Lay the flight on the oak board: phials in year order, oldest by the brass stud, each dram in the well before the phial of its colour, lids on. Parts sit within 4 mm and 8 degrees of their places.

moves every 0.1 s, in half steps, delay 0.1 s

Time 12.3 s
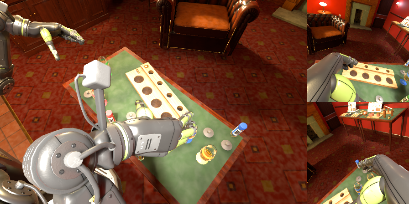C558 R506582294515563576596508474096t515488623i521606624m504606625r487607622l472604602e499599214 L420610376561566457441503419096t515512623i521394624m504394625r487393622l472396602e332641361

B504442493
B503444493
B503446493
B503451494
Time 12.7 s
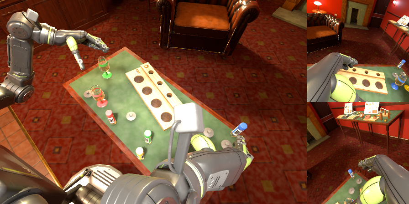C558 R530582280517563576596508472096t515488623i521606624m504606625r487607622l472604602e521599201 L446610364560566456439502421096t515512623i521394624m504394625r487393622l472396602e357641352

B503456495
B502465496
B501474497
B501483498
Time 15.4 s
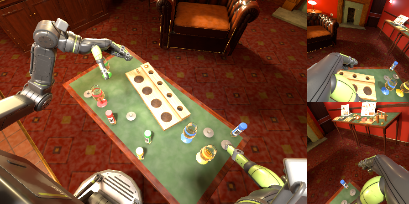C558 R549582269518563576595508471096t515488623i521606624m504606625r487607622l472604602e541599188 L466609355560566455438503422096t515512623i521394624m504394625r487393622l472396602e380641342

R526518517502496499500t500513501i500487500m500488500r500489500 L474512515500484497500t500487501i500513500m500512500r500512500
R539528527502496499500t500512500i500489500m500488500r500489500l501493503 L466518522500478497500t500488500i500511500m500512500r500512500l501507503
R553538536503494497500t500512500i500488500m500488500r500488500l501488503 L457524530499470496500t500488500i500512500m500512500r500512500l501512503
R561544545502492496500t500505500i500495500m500490500r500490500 L452528534499466496500t500498500i500502500m500501500r500507500l500508503
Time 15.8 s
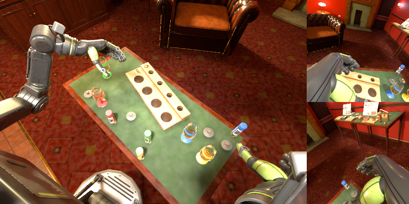C558 R555586273516562576596508473073t515503625i521590625m504591625r488592622l472595607e540604189 L462612358565566462447503415073t515497625i521410625m504409625r488408622l472405607e375644340

R558552550502490496500t500504500i500495500 L450530534497464497500t500492500i500504500m500501500r500505500l500506501
R550560557502490496500t500501500i500499500m500500499 L448530535497462497500t500499500i500501500m500501500
R533566562503492497500t500508500i500496500m500499500e499498493 L448532535500462497500t500492500i500506500m500505500l500502500
R517568562505492496500t500501500i500499500m500499500e502480493 L451530535500464497500t500499500i500502500m500504500
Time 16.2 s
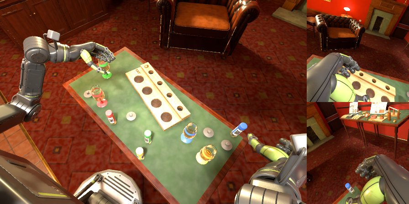C558 R567598284512562578598506480057t515510624i521582625m504582625r488582622l473584609e539611189 L452619366575563480472503404058t515489625i521417625m504414625r488417622l473415609e366650334

R500556551503492497500t500508500i500495500m500496500e506474500 L458524528499470498500t500495500i500503500m500501500
R488542537502494499500t500499500i500501500m500499500e507468502 L467518521499478498500t500501500i500499500m500502500
R485534532502496499500i500501500m500501500e508458501 L473514518500482497500
R482536531502496499500e509472508 L473514518500480497500i500499500
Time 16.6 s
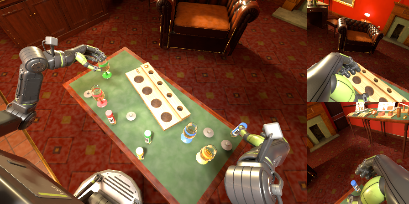C558 R569610296509560579599505486049t515516625i521579625m504580625r488582622l473584609e540606189 L444624373579562497494503400052t515485625i521420625m504417625r488418622l472416609e360655327

R474542537503494497500e508532527 L469520519499476498500
R463550546503492497500t500499500e504582544 L463524525499472498500
R456558552500492497500e499596554 L457528530499468498500
R450558555502490496500 L454528532499464496500
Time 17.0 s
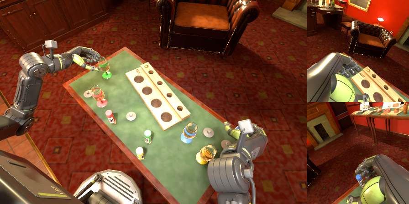C558 R564620304506559581599503490054t515513625i521581625m504581625r488582622l473584609e542611194 L437629379579560511511502401053t515487625i521419625m504419626r488418622l472416609e358658322

R446558553503490497500 L454530532499464496500
R446556548503492497500 L455528531500466497500
R452544537502494499500 L461524526500470497500
R457532527502494499500 L467522523499474498500
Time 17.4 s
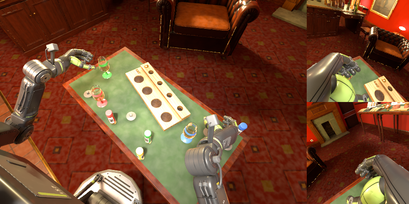C558 R553633316502558582600501497054t515513625i521581625m504581625r488582622l473584609e539628205 L428635387575558530537501407054t515487625i521419625m504419626r488418622l472416609e358662315

R466518516 L475516517499482498500
R475510508 L481510512500490500500
R486502502 L488504508
R492500499500498500500
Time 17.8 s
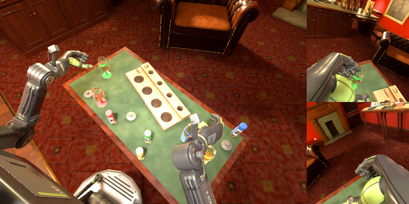C558 R546639320501557582600500499054t515513625i521581625m504581625r488582622l473584609e536635210 L422639391571558540549500413054t515487625i521419625m504419626r488418622l472416609e359664311

hold
L499498498
hold
hold
R499496498
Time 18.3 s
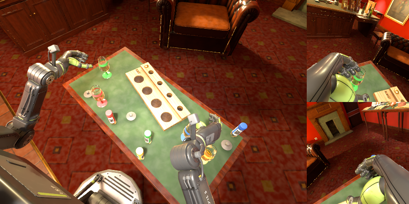C558 R545639320500557582600500500054t515513625i521581625m504581625r488582622l473584609e536635210 L422639392571558541550500413054t515487625i521419625m504419626r488418622l472416609e359664311

L496496498
R497496497
R497496497
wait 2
Le493498504
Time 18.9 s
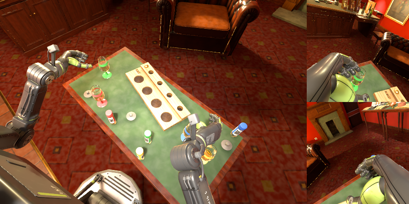C558 R545639320500557582600500500054t515513625i521581625m504581625r488582622l473584609e536635210 L421639392571558541550500413054t515487625i521419625m504419626r488418622l472416609e359664312

Le465484518
L499496498e438466533
Le430454538
L497496500e431446539
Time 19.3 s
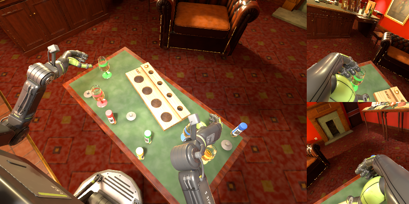C558 R545639320500557582600500500054t515513625i521581625m504581625r488582622l473584609e536635210 L422639392571558541550500413054t515487625i521419625m504419626r488418622l472416609e352660315

L497496500502500499500e435442538
Re503496500 Le442440537
L500496497e451436535
Le457432535
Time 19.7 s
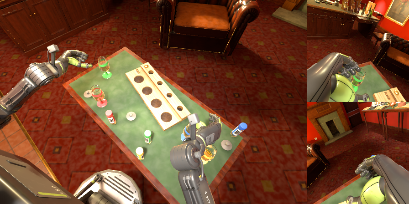C558 R545639320500557582600500500054t515513625i521581625m504581625r488582622l473584609e536635210 L422639392571557541550500413054t515487625i521419625m504419626r488418622l472416609e338648323

L499496498e462432533
L500496500e468434531
Le476438527
Le482454519
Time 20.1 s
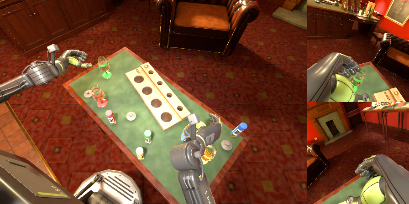C558 R545639320500557582600500500054t515513625i521581625m504581625r488582622l473584609e536635210 L422639392571557541550500413054t515487625i521419625m504419626r488418622l472416609e330634330

hold
hold
hold
hold
L499498498t500502500i500498500m500499500
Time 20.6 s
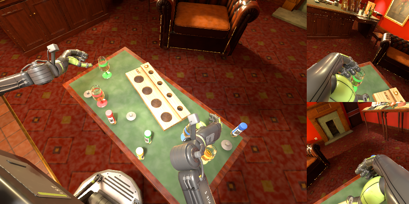C558 R545639320500557582600500500054t515513625i521581625m504581625r488582622l473584609e536635210 L422639392571558540550500413054t515487625i521419625m504419626r488418622l472416609e328628332

Lt500508500i501491501m500494500r500510497l501503500
Lt500515501i502486501m501486501r501528485l503522497
Lt500517500i502480499m502480500r502540461l506542479
Lt500517498i502487498m502481499r502530454l506540459
Lr501511464l501521457
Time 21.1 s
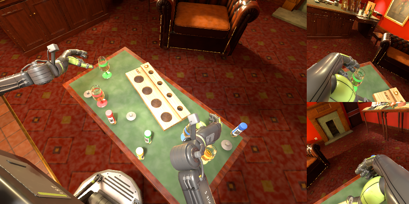C558 R545639320500557582600500500054t515513625i521581625m504581625r488582622l473584609e536635210 L422639392571558540550500413082t515501625i523403626m505405626r489448605l477440605e328628332

Lt500506498i501496499r501501482l501503474
Li500498500l500498490
Li500498500r500501497l501500496
Ll501500498
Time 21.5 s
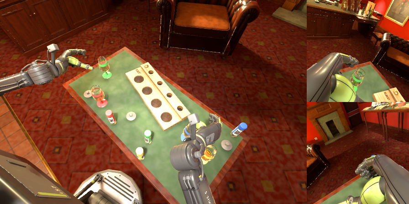C558 R545639320500557582600500500054t515513625i521581625m504581625r488582622l473584609e536635210 L422639392571558540550500413096t515511623i524394624m506394625r490459568l478461563e328628332

Ri500501500 Ll501500498
Rt500496501i500505501m500502501r500497499
Rt500488501i501512501m501509501r500479492l501489500
Rt500481500i502520500m501518501r501463474l505466490
Rt501484499i503519498m502521499r502464456l506456468
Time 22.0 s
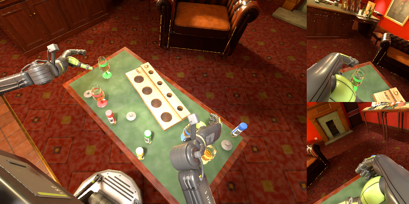C558 R545639320500557582600500500063t515508625i521587626m504584626r487576620l473581609e536635210 L422639392571558540550500413096t515512623i524395625m506394625r490460566l479461560e328628332

Rt500487498m502516499r501480455l504469455
Rt500493498m501508499l501490465
Rl500500484
Rl500501494
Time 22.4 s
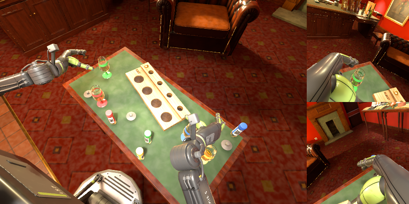C558 R545639320500557582600500500096t515490624i524605624m506606625r490540570l478538567e536635210 L422639392571558540550500413096t515512623i524395625m506394625r490460566l479461560e328628332

Rr500500498l501500496
Rr500500499l501500498
Rl501500499
Rl500500499
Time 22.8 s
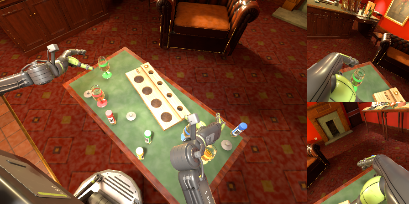C558 R545639320500557582600500500096t515488623i524606624m506606625r490540566l479539560e536635210 L422639392571558540550500413096t515512623i524395625m506394625r490460566l479461560e328628332

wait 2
L509500495500502500500t500490502i500506501m500507501
L520504490500504500500t500482502i500512501m500513501
L537512475500508500500t500484501m500512500
L554518461500514500500t500489500m500511500
L567522449502520499500t500491500i500507499m500511500e535532504
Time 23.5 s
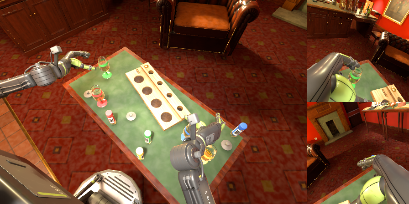C558 R545639320500557582600500500096t515488623i524606624m506606625r490540566l479539560e536635210 L426640390572558538547500412076t515497625i524407627m506405626r490460566l479461560e331631333

L576526438502522499500i500509500m500511500e540534503
L579530433500524500500i500510500m500505500
L580530430500524500500i500503500m500504500
L577532430500524500500t500501500i500499500m500501500
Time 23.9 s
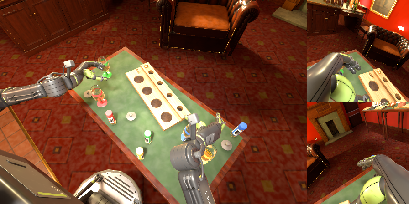C558 R545638320500557582600500500096t515488623i524606624m506606625r490540566l479539560e536634210 L442646377578557526532500405057t515488625i524416626m506417626r490460566l479461560e340639333

L575530428500524500500t500496499i500501499m500504499r500500499l500500499e549536495
L571530427500524500500t500501500i500500499m500501500l500501500e547530493
L570530422500524500500t500494499i500504499m500504499l500500499e546532489
L563532418500524500500t500501500i500501500m500499500l500500501e542530484
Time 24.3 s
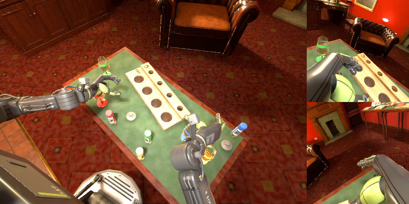C558 R545639320500557582600500500096t515488623i524606624m506606625r490540566l479539560e536635210 L459653361581557512515500401053t515486624i524418625m506420625r490460566l479461559e351647332

L557532413502524499500t500501500r500499500e538530483
L546530409502522499500e530528479
L540530403500524500500l501500500e527526476
L534528406500524500500e523522475
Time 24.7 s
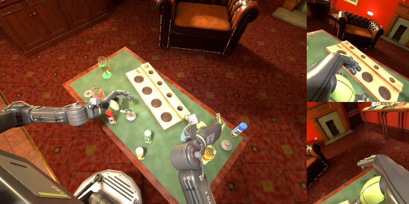C558 R545639320500557582600501500096t515488623i524606624m506606625r490540566l479539560e536635210 L472660342582557498497501400053t515487624i524419625m506419625r490460566l478461560e359654328

L530530413500522500500e519522476
L525528428500518500500e518518479
L522524446499514498500e517514483
L518518469499508498500
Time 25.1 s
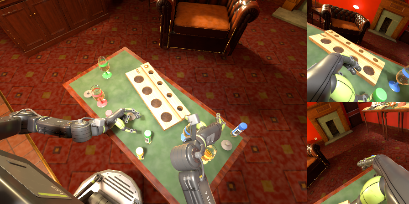C558 R545639320500557582600501500096t515488623i524606624m506606625r490540566l479539560e536635210 L479667323581557485482501402054t515487624i524419625m506419625r490459566l479461560e364659323

L512514487500504500500
L505506496
hold
hold
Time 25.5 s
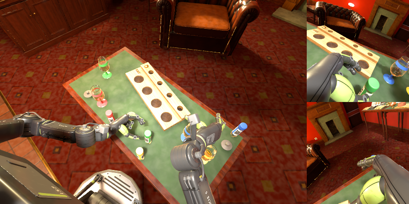C558 R546639320500557582600501500096t515488623i524606624m506606625r490540566l479539560e536635210 L483670319580557482478501403054t515487624i524419625m506419625r490459566l479461560e366660321

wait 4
L502504496t500495500i500505500m500505500
L508512491
L518522484497500500500t500495500i500505500m500505500
L525526483t500497500i500501500m500501500
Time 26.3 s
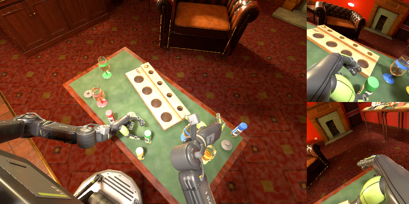C558 R545639320500557582600500500096t515488623i524606624m506606625r490540566l479539560e536635210 L484671318580557482478501403047t515484624i524422625m506422625r490459566l479461560e367661320

L525524489497500500500t500491499i500504500m500503500r500500498l500500498
L520520493t500497500i500501500m500502500r500501500l500500499
L512514495t500501500m500501500r500500501e514502498
L505506496m500499500l500500501
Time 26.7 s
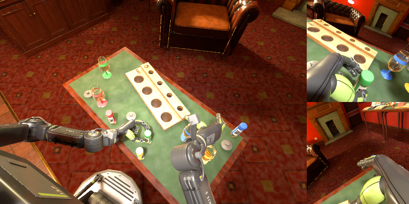C558 R546639320500557582600501500096t515488623i524606624m506606625r490540566l479539560e536635210 L489677315580557481478499403037t515477624i524426625m506426625r490460565l479461559e372663316

L502502499t500503500
hold
hold
hold
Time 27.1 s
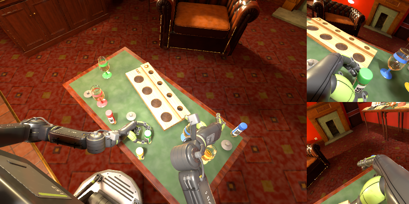C558 R545639320500557582600500500096t515488623i524606624m506606625r490540566l479539560e536635210 L491678315580557481478499403042t515481624i524425625m506425625r490460566l479461560e373663316

Lt500495500i500504500m500505500
hold
Lt500495500i500504500
Lt500496500i500504500m500505500
Lt500496500i500504500
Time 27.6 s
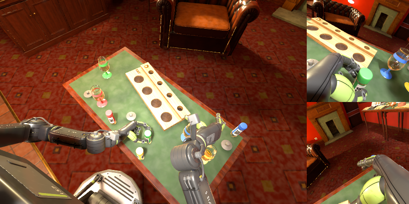C558 R545639320500557582600501500096t515488623i524606624m506606625r490540566l479539560e536635210 L491678315580557481478499403032t515476624i524429625m506430625r490460566l479461560e373663316

Lt500496500i500504500m500504500
Lt500496500i500504500m501500500
Lt500499500i500499500
Lt500493498i500502499m500503498r500500499l500500499
Lt501487496i499505498m499507497r500500497l501500497
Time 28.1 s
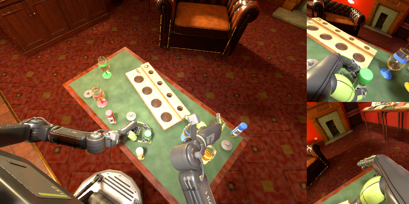C558 R545639320500557582600501500096t515488623i524606624m506606625r490540566l479539560e536635210 L491678315580557481478499403028t515474625i524432625m507432625r490460566l479461560e373663316

Lt501483495i499509498m499509497
Lr500500497
L497494500t501485496r500500497l501500498
L497486500l501500498
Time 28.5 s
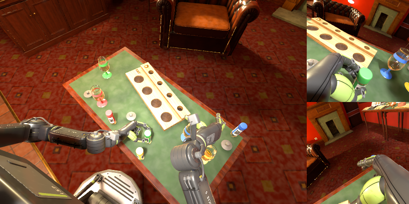C558 R545639320500557582600500500096t515488623i524606624m506606625r490540566l479539560e536635210 L491678315580557481478499403024t515472624i524433625m506433625r490460563l479461557e373663316

L497474500t502485496r500500497l500500498
L497462500i499507498r500500497l500500498
L499452498
L499450498r500499497l500499498e516490515
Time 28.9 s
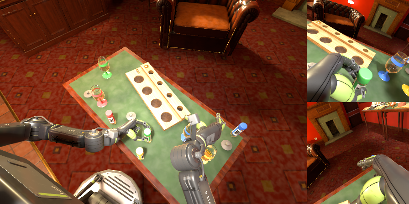C558 R545639320500557582600500500096t515488623i524606624m506606625r490540566l479539560e536635210 L490672315580557481478499403024t515473624i524433625m506433625r490460559l479461554e374663317

L499456498e515490517
L497470500
L497484500r500499499l500499499
L497490500
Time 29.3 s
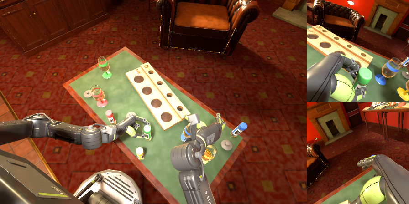C558 R546639320500557582600501500096t515488623i524606624m506606625r490540566l479539560e536635210 L490665315580557481478499403024t515473624i524433625m506433625r490459557l479460552e376661320

hold
L497498500r499499499l500499499
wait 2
R502500499t500505501i500495501m500494500 L498498510500498500500
R507502499t500512501i500488501m500488500 L497496521
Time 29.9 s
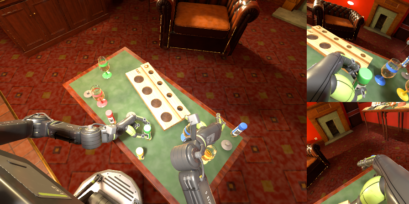C558 R545639320500557582600501500096t515488623i524606624m506606625r490540566l479539560e536635210 L490664315580557481478499403024t515473624i524433625m506433625r490458556l478458551e377661320

R516506497t500512501i500487501m500488500 L499496541500494500500
R526510496502498499500t500513500i500489500m500488500 L500496561500490500500
R537516494t500512500i500489500m500488500 L501496579500488500500e500482527
R546522492502498499500t500508500i500495500m500492500 L498494595500484500500e499478533
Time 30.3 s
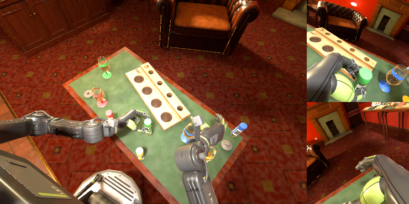C558 R549640320499557582600500501076t515501624i524591626m506593625r490540566l479539560e537633207 L491664324581557484482499402024t515473624i524433625m506433625r490458556l478458551e376660322

R553524491503496500500t500506500m500497500r500500499 L498494603500482500500e502478530
R559528491503496500500t500504500i500497500m500496500r500500499 L501494601500484500500e506480524
R565530489502496499500r501500500 L500494603502484499500e510480523
R565528489502496499500i500496500r500500501 L499494602503484500500e513480523
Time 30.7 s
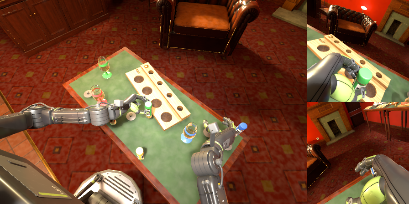C558 R561646318497556583600500503060t515510624i524585626m506585625r490540566l479539560e537630202 L492664346582557494493498400024t515473624i524433625m506433625r490458556l478458551e377655329

R563528490503498500500t500504500i500499500m500498500r500500501 L499494602501484502500e517480522
R563528490503498500500t500511499i499496499m500495499r499500498l500500498 L499494602500482500500e521480521
R563528490502496499500t500499500i500499500m501500500r500500499l501500500 L499496599500482500500e523478520
R563528490503496497500t500497500m500501500r500500501 L501494601500484500500
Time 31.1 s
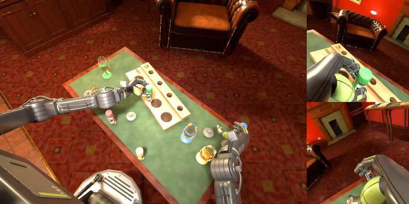C558 R576653317495555584600500506050t515516624i524581626m506580625r490540566l478539559e538627200 L492663369582558504506499400024t515473624i524433625m506433625r490458556l478458551e380651334

R563530490r500500501l500500501 L501492601500484500500
R562530491502498499500 L499496599500484500500
R560528493502496499500t500499500 L499496602500482500500e541470520
R554526495503496500500 L499496599501482502500
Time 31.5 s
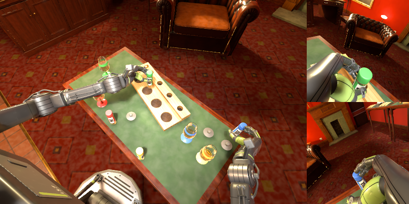C558 R590660315493553584600499509053t515513624i524581626m506581625r490540566l479539559e539627202 L493663392580558514518499402024t515473624i524433625m506433625r490458556l478458551e386646338

R546524497 L499496596501484502500
R535520501502498499500 L500500585500486500500
R524520506 L500504569500488500500
R517514507 L500508551501490502500
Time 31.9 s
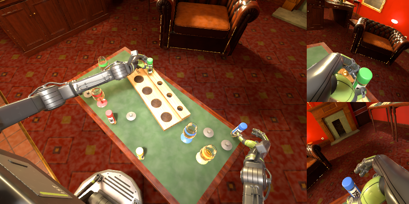C558 R601666315490552585599499512054t515513624i524581626m506581625r490540566l478539559e541625208 L493663413578558523529499404024t515473624i524433625m506433625r490458556l478458551e396638341

R505510506 L498512528
R498504504 L496512511
L496506501
hold
